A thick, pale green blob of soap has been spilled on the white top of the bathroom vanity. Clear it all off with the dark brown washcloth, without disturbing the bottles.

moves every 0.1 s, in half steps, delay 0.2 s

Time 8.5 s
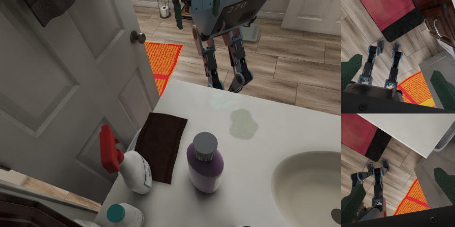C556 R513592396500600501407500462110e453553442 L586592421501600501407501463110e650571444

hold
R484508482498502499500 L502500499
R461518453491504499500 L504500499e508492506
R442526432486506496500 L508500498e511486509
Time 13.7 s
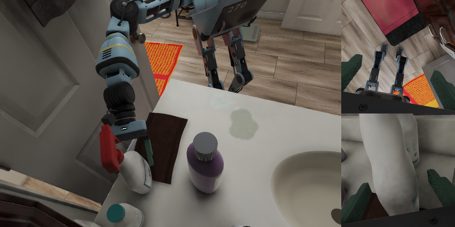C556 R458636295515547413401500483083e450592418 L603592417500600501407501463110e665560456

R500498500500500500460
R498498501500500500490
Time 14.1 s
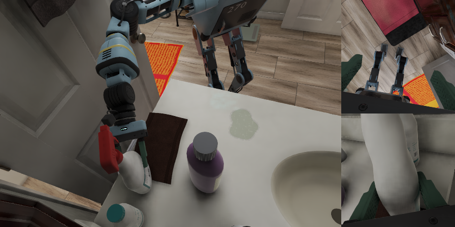C556 R458636295515547413401500483056e450592418 L603592417500600501407501463110e665560456

hold
hold
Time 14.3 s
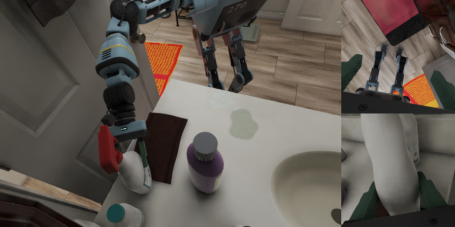C556 R458636295515547413401500483056e450592418 L603592417500600501407501463110e665560456

hold
hold
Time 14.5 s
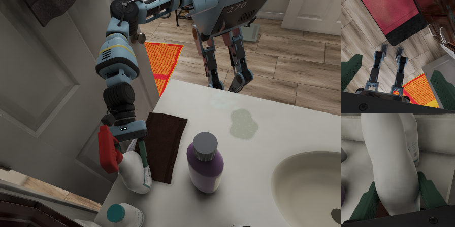C556 R458636295515547413401500483056e450593418 L603592417500600501407501463110e665560456

R501498510
R504498520
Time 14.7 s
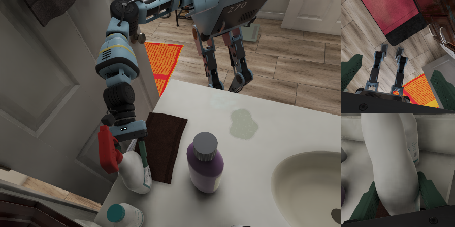C556 R458636295515547413401500483056e450593418 L603592417500600501407501463110e665560456

R506498527
R509498529500500500500
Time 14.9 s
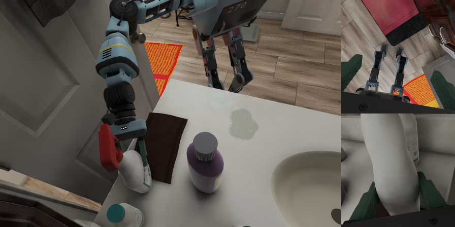C556 R458636296515547413401500483056e450592419 L603592417500600501407501463110e665560456

R510498526
R510498526
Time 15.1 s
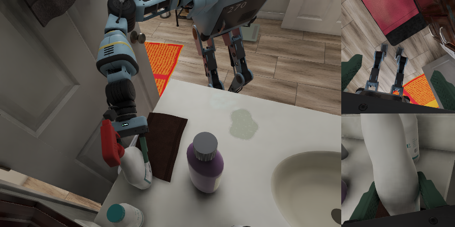C556 R459636299515547413401500483056e448591421 L603592417500600501407501463110e665560456

R507494523
R505488517e499474511
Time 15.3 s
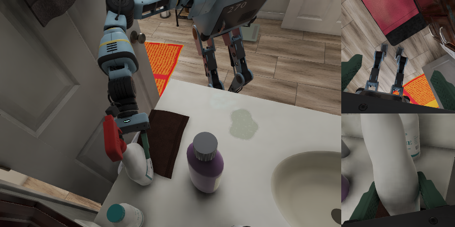C556 R460636301515547413401500483056e447589423 L603592417500600501407501463110e665560456

R503482510e500478508
R501476504e498490507
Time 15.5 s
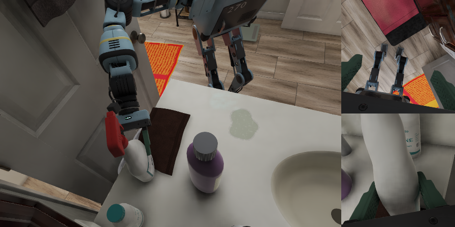C556 R461636304515547413401500483056e446587425 L603592417500600501407501463110e665560456

R501480502e498494507
R501484502e499496502
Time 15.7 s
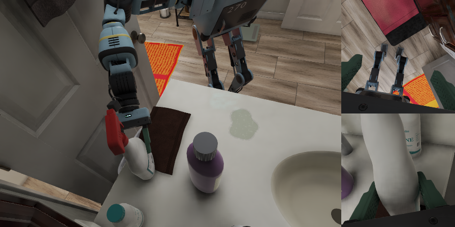C556 R461635305515548414401500483056e446585426 L603592417500600501407501463110e665560456

Re500496500
hold
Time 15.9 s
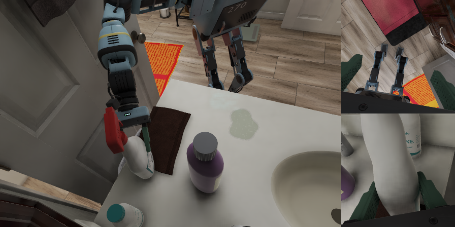C556 R461634305515548414401500483056e446584427 L603592417500600501407501463110e665560456

R500494500496500501500
R500494500
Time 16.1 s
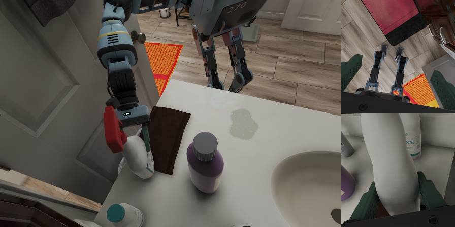C556 R461633305515548414401500483056e446584427 L603592417500600501407501463110e665560456

hold
R499496498
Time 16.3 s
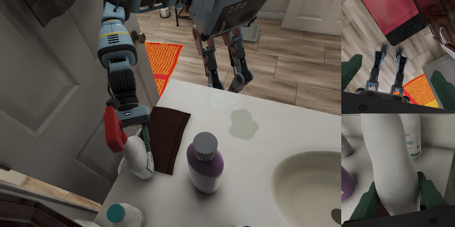C556 R461633305515547413401500483056e446583427 L603592417500600501407501463110e665560456

R497496484
R493496471
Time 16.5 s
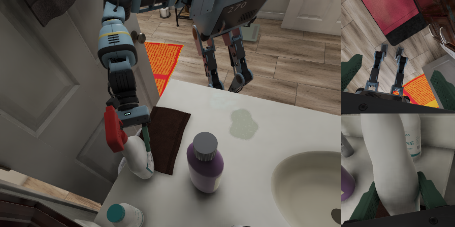C556 R461633305515547413402500483056e446583426 L603592417500600501407501463110e665560456

R490498461498500499500
R490498459
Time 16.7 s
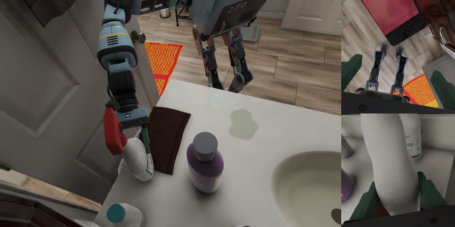C556 R461633303515547413402500483056e446585425 L603592417500600501407501463110e665560456

R488498462
R491498465
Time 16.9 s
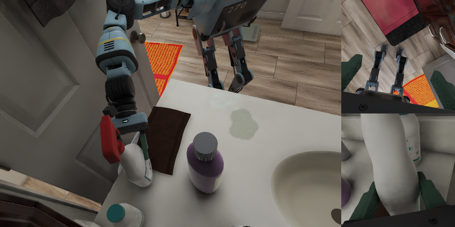C556 R460633299515547413402500483056e448588422 L603592417500600501407501463110e665560456

R494502473498500499500
R497506484
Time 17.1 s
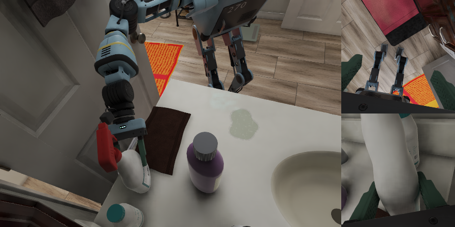C556 R458634294515547413401500483056e450591419 L603592417500600501407501463110e665560456

R498510492
R499510498
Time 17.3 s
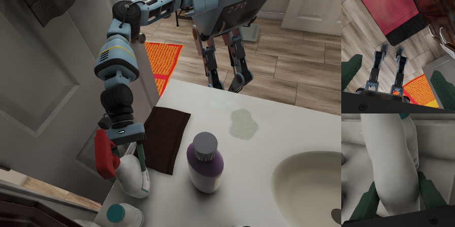C556 R457635291515547413401500483056e452593415 L603592417500600501407501463110e665560456

R501504502
hold
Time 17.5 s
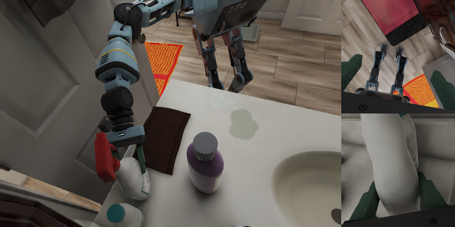C556 R457636291515547413401500483056e453594414 L603592417500600501407501463110e665560456

hold
R500506500504500501537
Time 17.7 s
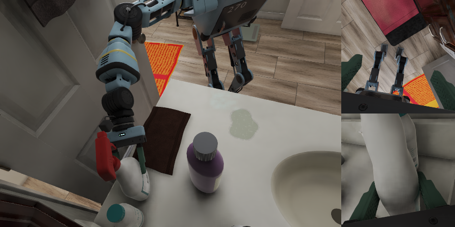C556 R457636291515546412401500483056e453595414 L603592417500600501407501463110e665560456

hold
R500504500502500499500
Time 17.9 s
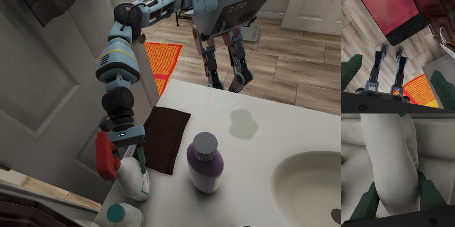C556 R457636291515546412401500483056e453595414 L603592417500600501407501463110e665560456

hold
hold
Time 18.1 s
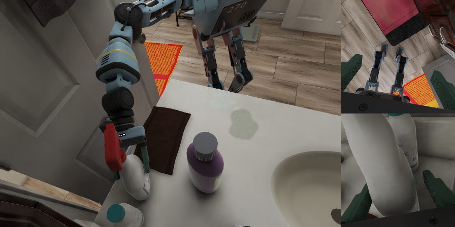C556 R457637291515547413401500483084e454595414 L603592417500600501407501463110e665560456

hold
R499498504
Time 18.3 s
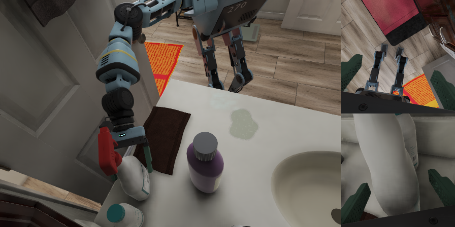C556 R457637291515547413401500483093e454595414 L603592417500600501407501463110e665560456

R495492525502500501500
R489486547507500502500
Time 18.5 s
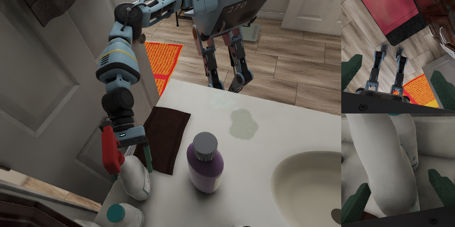C556 R457637291515547413401500483093e454595414 L603592417500600501407501463110e665560456

R485484561509500501500
R486484565511500503500e454512560
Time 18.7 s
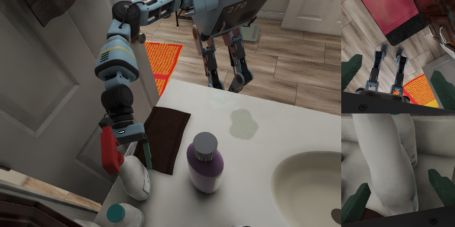C556 R457636294515548414401500483093e452594416 L603592417500600501407501463110e665560456

R490488562511496503500e457534559
R492492557513492502500
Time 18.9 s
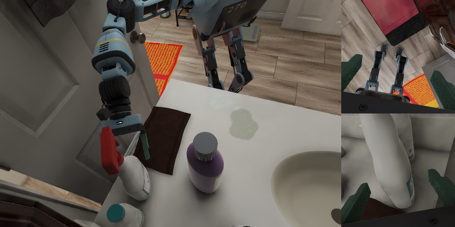C556 R455634301515551415401500483093e447592422 L603592418500600501407501463110e665560456

R501498544513484502500
R508502533514476504497
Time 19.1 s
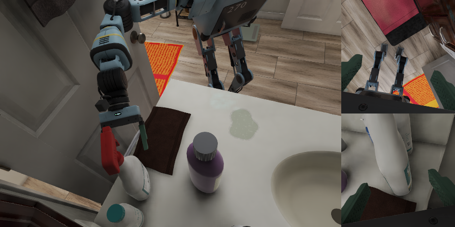C556 R454633308516555418402500481093e442595428 L603592417500600501407501463110e665560456

R512506526516470505500
R513508523516468505491
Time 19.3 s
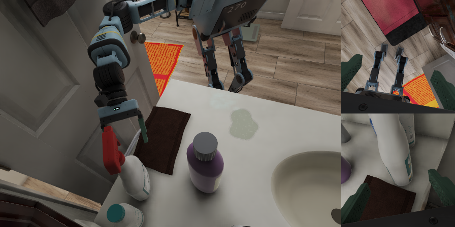C556 R455633312521559422403500474093e440599431 L603592418500600501407501463110e665560456

R513506523514468506500
R513506523515468508493
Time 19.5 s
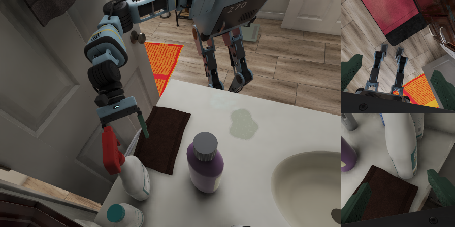C556 R456633315528564429407500463084e440598431 L603592417500600501407501463110e665560456

R515506521513468509500
R515506521513468509494
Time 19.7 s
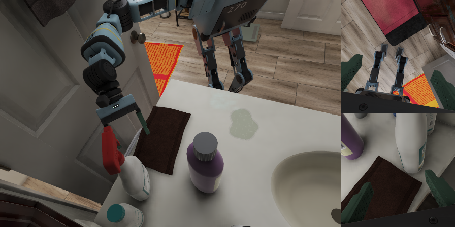C556 R457634317535569436412500452077e441596430 L603592417500600501407501463110e665560456

R513508523514468510500
R515506523512468511493
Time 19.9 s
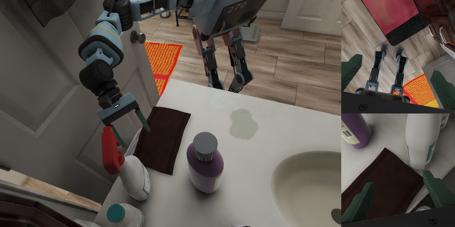C556 R459635320540573444419500442070e443593428 L603592417500600501407501463110e665560456

R515506521512468511500
R513508521512468511497
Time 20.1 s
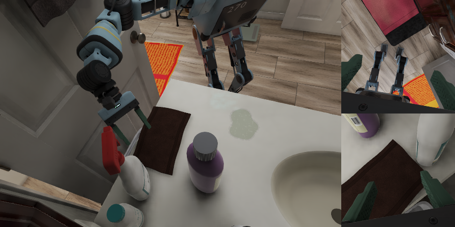C556 R460635322543577453426500433064e445591425 L603592417500600501407501463110e665560456

R513508523510470512500
R513508523509470514500
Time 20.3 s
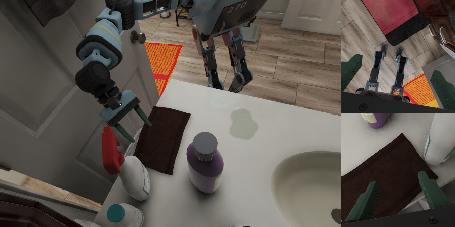C556 R462636324545581461435500424060e447589423 L603592417500600501407501463110e665560456

R513508521509468514500
R515508521509470514500
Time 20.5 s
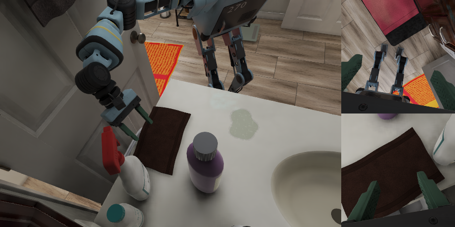C556 R463637327545584469444500417060e449588420 L603592417500600501407501463110e665560456

R518516518506474513500
R519524513504476511500
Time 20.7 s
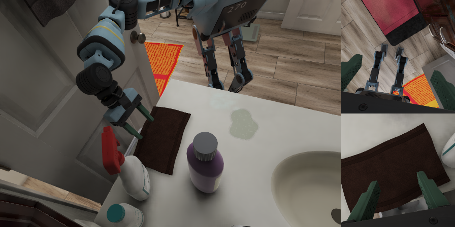C556 R465638329544587478455500411060e451586418 L603592417500600501407501463110e665560456

R525538505502484508500
R529550498501492504500
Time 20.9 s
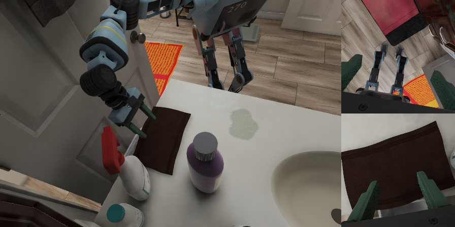C556 R467640331542589483463500407060e453586417 L603592417500600501407501463110e665560456

R525554492
R519548492
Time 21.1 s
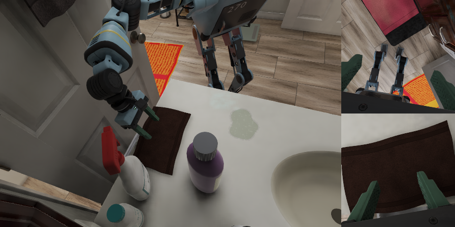C556 R470644331540590486468500405060e454586416 L603592418500600501407501463110e665560456

R511540496
R506530498
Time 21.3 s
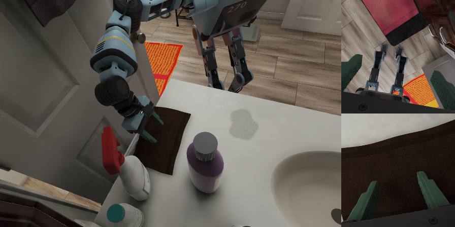C556 R472649331540591487469500405060e455587414 L603592417500600501407501463110e665560456

R502516499500500500500
hold
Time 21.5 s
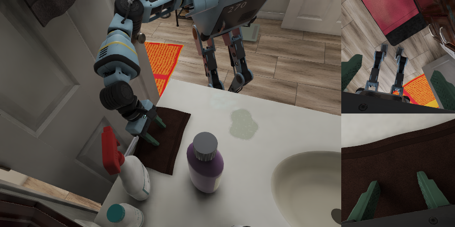C556 R473654330540591486469500405060e455589413 L603592417500600501407501463110e665560456

hold
R498506501500500500490
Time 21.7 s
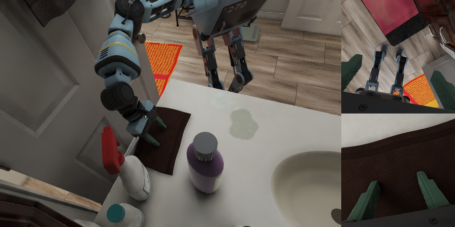C556 R473654330540591486469499405060e456589413 L603592418500600501407501463110e665560456

R498504501500500500490
R498506501501500502490
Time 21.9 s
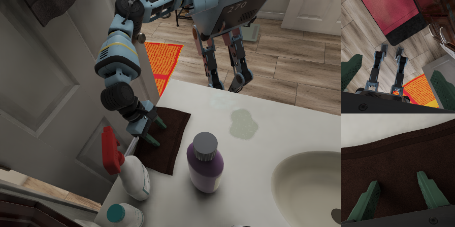C556 R473654330540590486469500405060e456589413 L603592418500600501407501463110e665560456

R499506498501500502490
R498504501500500500490
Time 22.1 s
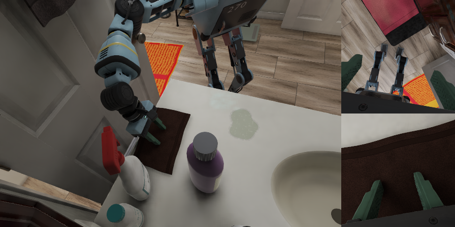C556 R473654330541590486469500405050e455589413 L603592418500600501407501463110e665560456

R498504501500500500490
R498506501500500500490
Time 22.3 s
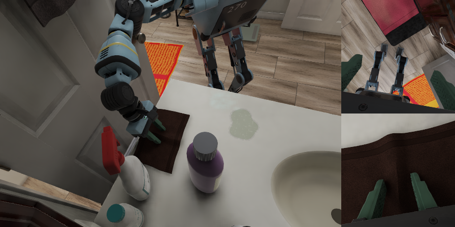C556 R473654330540591487469500405040e456589413 L603592418500600501407501463110e665560456

R498506501502500501490
R498504501502500501490
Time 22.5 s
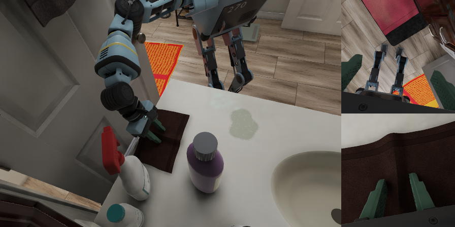C556 R473654330540590486469499405031e455589413 L603592418500600501407501463110e665560456

R498504501500500500490
R501500504500500500490
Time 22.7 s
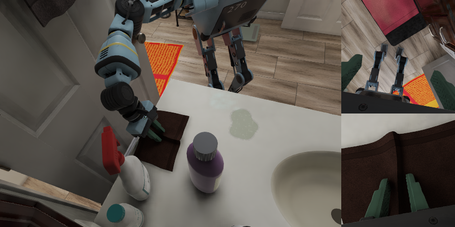C556 R473654330540591487469500405027e456589413 L603592418500600501407501463110e665560456

R505494509500500500491
R515492516500498500495
